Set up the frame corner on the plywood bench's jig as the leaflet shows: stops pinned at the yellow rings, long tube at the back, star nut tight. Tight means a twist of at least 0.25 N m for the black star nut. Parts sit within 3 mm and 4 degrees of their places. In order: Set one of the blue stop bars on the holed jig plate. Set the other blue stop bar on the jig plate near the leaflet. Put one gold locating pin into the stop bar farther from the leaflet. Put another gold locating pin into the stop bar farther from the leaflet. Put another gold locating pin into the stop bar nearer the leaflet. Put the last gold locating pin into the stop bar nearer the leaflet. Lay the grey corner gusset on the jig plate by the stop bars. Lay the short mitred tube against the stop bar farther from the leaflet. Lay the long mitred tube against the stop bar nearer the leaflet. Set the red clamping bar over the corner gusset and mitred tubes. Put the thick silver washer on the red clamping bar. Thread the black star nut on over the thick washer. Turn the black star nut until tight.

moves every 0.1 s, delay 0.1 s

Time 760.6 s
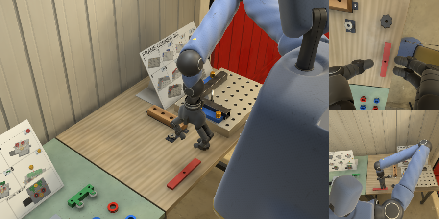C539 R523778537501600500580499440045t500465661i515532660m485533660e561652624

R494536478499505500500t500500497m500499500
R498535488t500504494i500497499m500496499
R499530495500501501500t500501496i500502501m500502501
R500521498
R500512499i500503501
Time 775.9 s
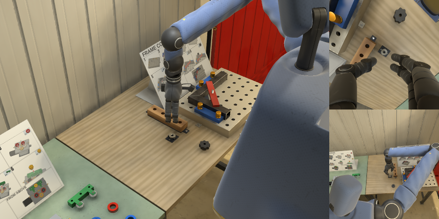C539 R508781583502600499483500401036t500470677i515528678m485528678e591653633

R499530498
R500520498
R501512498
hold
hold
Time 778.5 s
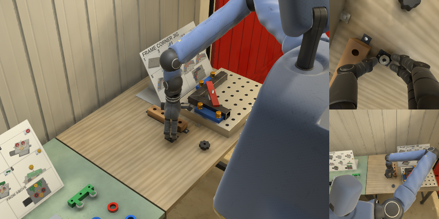C539 R508801583501600500482500402030t500473677i515526678m485525678e589665633

Rt500505500i500495500m500495500
Rt500505500i500495500m500495500
Rt500505500i500495500m500495500
Rt500505500i500495500m500495500
Rt500505500i500495500m500495500
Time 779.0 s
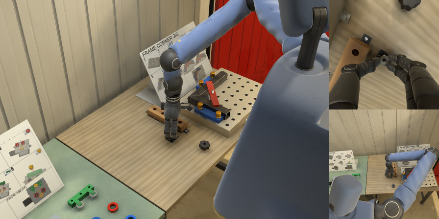C539 R508801583501600500482500402016t500480677i515519678m485518678e589665633

Rt500505500i500495500m500495500
Rt500505500i500495500m500495500
Rt500505500i500495500m500494500
R500500499t500505500i500495500m500494500
Rt500502499i500498499m500497499
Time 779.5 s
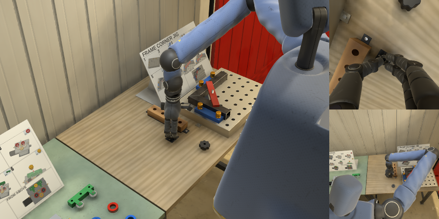C539 R508801583501600500482500402002t500487677i515513679m485512680e589665633

Rt500506497i500495498m500495497
Rt500509495i500493496m500492495
Rt500510495i500492496
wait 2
R501494499
R503489501
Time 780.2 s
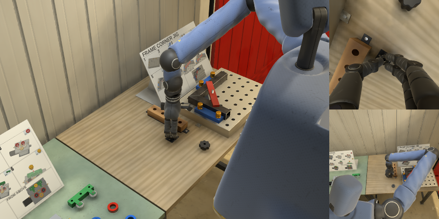C539 R508801583501600500482500402003t500487676i515513678m485512678e589665633

R508478507
R515468514
R523460523e542475505
R530455531
R535454537
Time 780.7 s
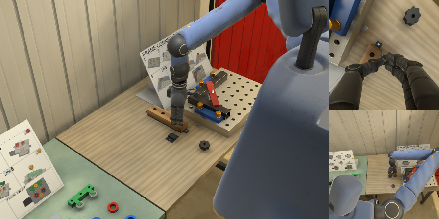C539 R516786592500600500482500402003t500487676i515513678m485512678e601657635

R538458541
R539467542500499499500e560488496
R540476543e557493494
R540486543501500499500e552499492
R539494542e548503491
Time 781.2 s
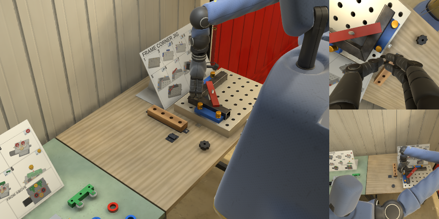C539 R537769614500600499483499401003t500487676i515513678m485512678e634648633

R537500540
R533503536
R526508527
R518511519
R510511511
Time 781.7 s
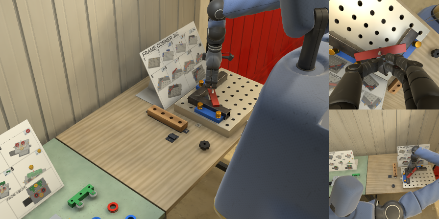C539 R555772634501600499483499402003t500487676i515513678m485512678e657653629

R505508504
R502504500
hold
hold
hold
